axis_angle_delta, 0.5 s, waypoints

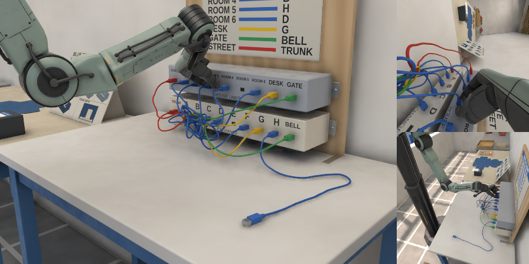R 664 -257 178, 69 -31 -65, 40 92 -1, 4, tips 20 40 148, 22 72 150, 9 54 76, -14 52 68. Base. Camera -423 -690 366, 88 38 -27, 39 -92 -2

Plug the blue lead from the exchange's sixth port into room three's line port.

position: -1.5 0.4 2.1; rotation: 0.14 0.01 -0.99 0.5; gripper: 1.7; thumb: 0.0 -0.9 0.0; index: -0.2 0.9 0.0; middle: 0.0 -0.2 0.8; ring: 0.0 -0.1 0.6
base: 0.0 0.0 0.0
